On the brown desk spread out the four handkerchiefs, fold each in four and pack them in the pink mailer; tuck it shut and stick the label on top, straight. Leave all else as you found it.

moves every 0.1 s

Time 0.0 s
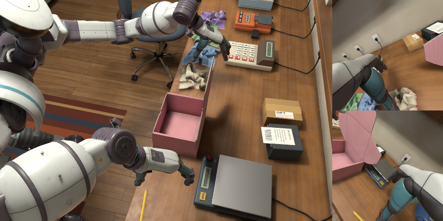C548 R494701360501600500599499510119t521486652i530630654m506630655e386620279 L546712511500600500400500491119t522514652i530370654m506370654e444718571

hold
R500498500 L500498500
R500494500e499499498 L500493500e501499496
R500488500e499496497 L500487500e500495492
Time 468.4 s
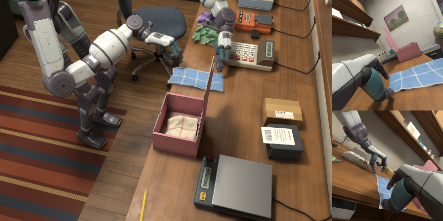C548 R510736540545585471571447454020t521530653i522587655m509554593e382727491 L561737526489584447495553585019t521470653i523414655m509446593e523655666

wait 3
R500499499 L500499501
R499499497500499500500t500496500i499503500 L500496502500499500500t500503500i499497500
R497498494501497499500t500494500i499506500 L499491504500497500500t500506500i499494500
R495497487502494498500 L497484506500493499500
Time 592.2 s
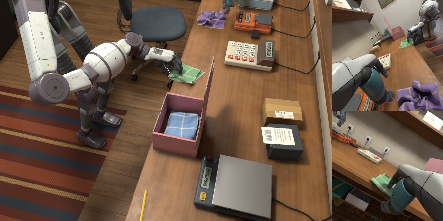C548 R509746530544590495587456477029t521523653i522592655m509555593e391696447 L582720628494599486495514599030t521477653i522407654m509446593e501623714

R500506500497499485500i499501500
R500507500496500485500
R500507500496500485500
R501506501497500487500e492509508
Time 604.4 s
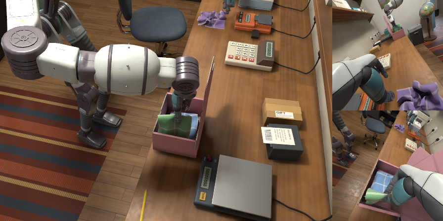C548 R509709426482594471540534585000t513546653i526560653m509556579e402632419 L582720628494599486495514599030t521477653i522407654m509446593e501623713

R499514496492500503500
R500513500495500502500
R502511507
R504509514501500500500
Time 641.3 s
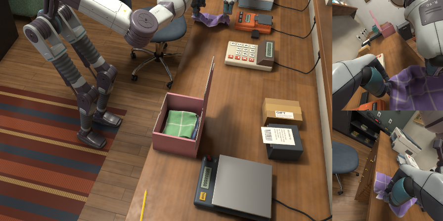C548 R543722628506600496561500580000t522546653i526565655m509556579e473672508 L580722616496600500510501600000t523451651i525431652m509444579e507625706

R497469482500503501500e509469477 L500470486499499500500
R496470481500502501500e507470477 L498472483499499500500
R496470479500502501500e503478478 L499472481498498500500
R495472479500502501500 L498474479
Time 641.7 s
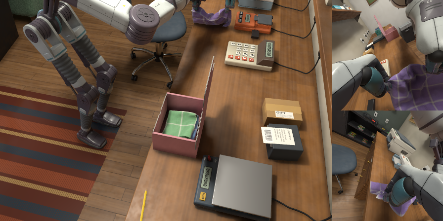C548 R541709620505600496563500577000t522546653i526565655m509556579e475661498 L579710609496600498508502600000t522451651i525431652m509444579e507621706

R495474478500502501500 L498475479499499500500
R495475477500502501500 L498475478499499500500
R494478476500502501500 L497478477498499501500e505491494
R494479475500502501500 L497479475
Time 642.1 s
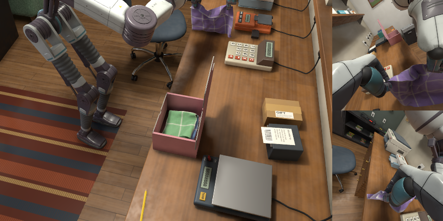C548 R539699610504600496566500575000t522546653i526565655m509556579e473657489 L578700599496600496506504600000t522451651i525431652m509444579e509619705

R495479473500502501500 L497480473498499500500
R494481471501502501500 L496481472
R493481471501502501500 L496481471498499500500
R493482470500502501500e491489473 L495482469498499500500
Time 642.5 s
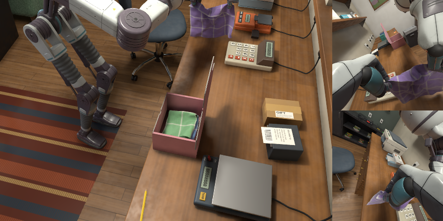C548 R536690598504600497568500573000t522546653i526565655m509556579e469654478 L576691587496600494505506600000t522451651i525431652m509444579e512616701

R493484469500502501500e490488473 L495484468498499500500e510492487
R493486468500502501500e486497475 L495486468498499500500
R493487468500502501500e484503478 L496487467498499500500
R493491468500502501500 L495491468498499500500
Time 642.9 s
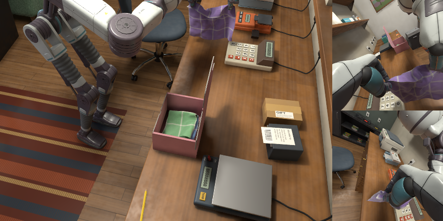C548 R532685585503600497570500571000t522546653i526565655m509556579e463652468 L574686573496600492504509600000t522451651i525431652m509444579e516613695

R493492468500502500500 L495492469498499500500
R493493468500502500500 L495493469
R492493468500502501500 L495494467498499500500
R492494467499502501500 L495494466e510494482
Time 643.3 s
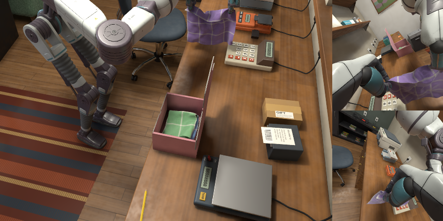C548 R529681571503600497572500569000t522546653i526565655m509556579e455651457 L571683560496599489502511599000t522451651i525431652m509444579e520613688

R493495466499502500500 L495495467498499500500e510492481
R492495466500502500500 L495495467498499500500
R492496467500502501500 L494497467498498500500
R493497470500502501500 L495497469
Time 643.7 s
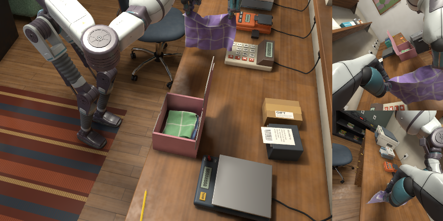C548 R526679557503600497574500567000t522546653i526565655m509556579e446650447 L569681546496599487500513599000t522451651i525431652m509444579e525611679

R494499473500502500500 L496498474
R495500481 L497500481
R497500488500501501500e492495492 L498500488499500500500
hold
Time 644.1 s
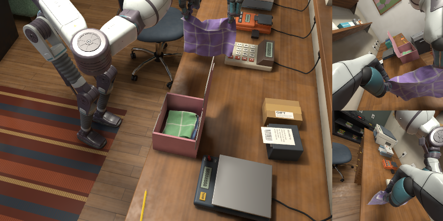C548 R524679549502600497575500566000t522546653i526565655m509556579e439649442 L568680538496599486500514599000t522451651i525431652m509444579e527610673

hold
hold
L500500500
hold
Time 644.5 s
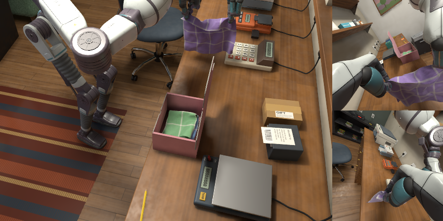C548 R524679550502600497575501566000t522546653i526565655m509556579e439648442 L568681538496599486500514599000t522451651i525431652m509444579e527611673

hold
hold
hold
hold
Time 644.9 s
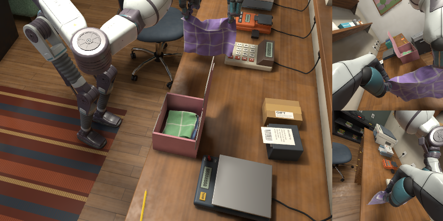C548 R524679550502600497575501566000t522546653i526565655m509556579e439648442 L568681538496599486500514599000t522451651i525431652m509444579e527611673

hold
hold
hold
hold
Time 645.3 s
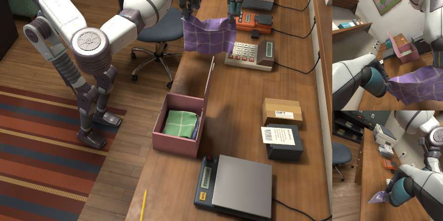C548 R524679550502600497575501566000t522546653i526565655m509556579e439648442 L568680538496599486500514599000t522451651i525431652m509444579e527611673

hold
hold
hold
hold
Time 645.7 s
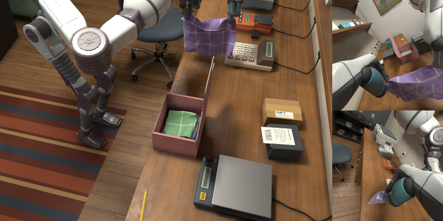C548 R524679550502600497575501566000t522546653i526565655m509556579e439648442 L568680538496599486500514599000t522451651i525431652m509444579e527611673

hold
hold
hold
hold
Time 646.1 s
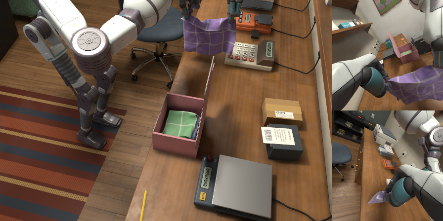C548 R524679550502600497575501566000t522546653i526565655m509556579e439648442 L568680538496599486500514599000t522451651i525431652m509444579e527611673

hold
L501503500
R501501501 L501506501e500499500
R503504502499499500500 L502512502
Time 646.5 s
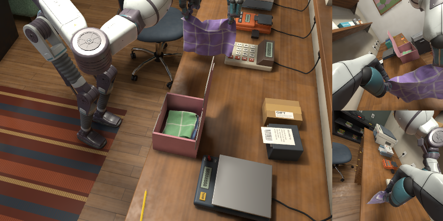C548 R524680550502600497575501566000t522546653i526565655m509556579e439648442 L568682539496599486500514599000t522451651i525431652m509444579e527611673

R503507503 L503516502501500499500
R504509502 L504521502
R504512501500499500500 L503523501501501500500
R503514499499499501500 L503524500501501500500e503509493
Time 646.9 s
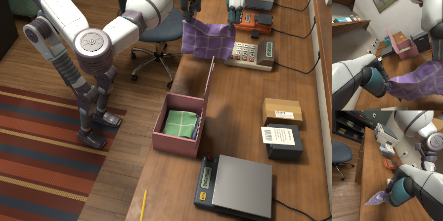C548 R526684551502600496574501567000t522546653i526565655m509556579e441650443 L569691539496599487501513599000t522451651i525431652m509444579e528614672

R502516498499499501500 L503524497
R501517494499499501500 L502523493501500500500
R500520489499498502500 L501523490502500500500
R499520486498499502500 L500519487
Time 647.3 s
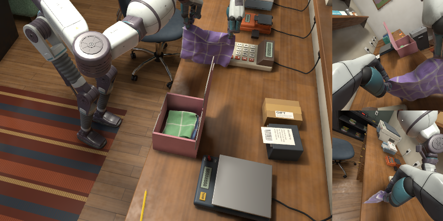C548 R526691547499600494573505568000t522546653i526565655m509556579e439653443 L570701536496599489501511599000t522451651i525431652m509444579e529618667

R498520485498499501500 L498519486501500499500
R497519485499499501500 L498517486501500499500e506502482
R497517484499498502500 L497515485502500500500
R497516482498498502500 L497513484
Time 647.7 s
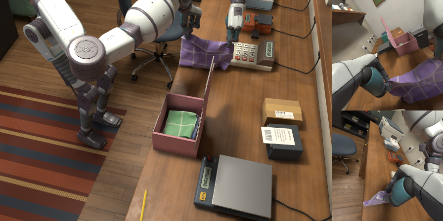C548 R525699541497600492571508570000t522546653i526565655m509556579e435655441 L569708530496600491501509600000t522451651i525431652m509444579e531620660

R496516481 L497513484501500500500
R496517482499499501500e488500492 L497514484501500499500
R496517482498499502500 L496514484501500499500
R496515482498499502500 L496513484501500500500
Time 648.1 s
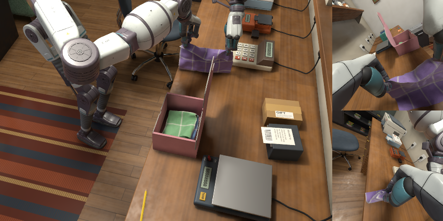C548 R523706533495599489570511571000t522546653i526565655m509556579e430655438 L568713523497600493501507600000t522451651i525431652m509444579e533622653

R495517483 L497514484502500500500
R496517482499499501500 L497513484
R496516482498498501500 L496513483e503502481
R496516482498498501500 L497513484501499500500
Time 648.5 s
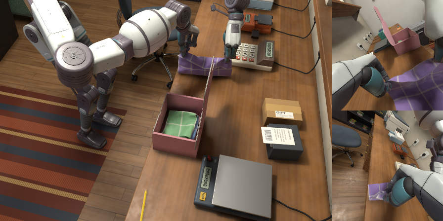C548 R521713525494599487568514572000t522546653i526565655m509556579e425657435 L566719517497600495501505600000t522451651i525431652m509444579e534624645

R495516483499499502500 L497513484
R495517483499499502500 L496514485501500500500
R496517483 L496514485501500500500
R496517482499499500500 L497513485502500499500
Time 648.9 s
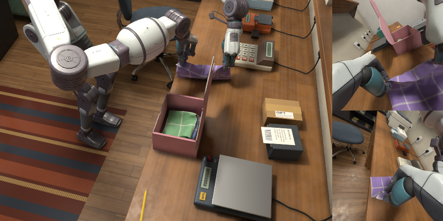C548 R519720518492599486567516573000t522546653i526565655m509556579e421658434 L564725510496600497501503600000t522451651i525431652m509444579e535627637

R496517482499499500500 L497514485
R496517483499498501500 L497513485501500500500
R496517483 L497514486501500500500
R496516483500499500500 L497514485501500500500e500505480
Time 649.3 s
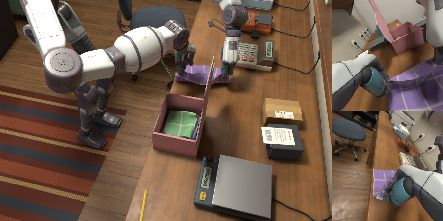C548 R517727510492598485565517574000t522546653i526565655m509556579e416660432 L563731504497600499501501600000t522451651i525431652m509444579e535630630

R495516483500499500500e489500495 L497514485501500500500
R495516482501498499500 L497513484501500499500
R496516481502499497500 L496514484501500499500
R494517481504499497500 L495515483501500500500
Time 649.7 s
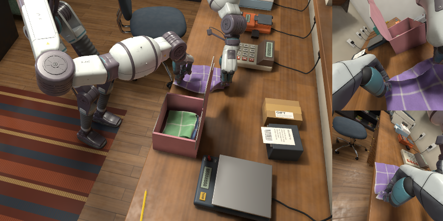C548 R515735503494599487564514575000t522546653i526565655m509556579e410661430 L561737497497600500501500600000t522451651i525431652m509444579e534632621

R494515481505499496500 L496514484501500500500
R495513481506499495500 L497512485
R495511484506500495500 L497511487
R496508488505500496500 L497508491
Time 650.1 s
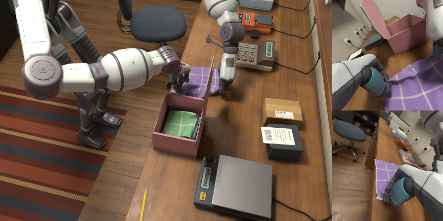C548 R513740496501600495564503577000t522546653i526565655m509556579e400663428 L560742492497600501501499600000t522451651i525431652m509444579e533637614

R498505493504500497500 L499505495
Le500497495
R500501500
L501499500
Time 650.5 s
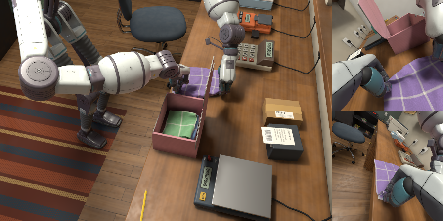C548 R513740495503600497564500577000t522546653i526565655m509556579e397664427 L560742491497600501501499600000t522451651i525431652m509444579e532637612

hold
hold
L500499500501500500500
R500501500500500499500 L500500500
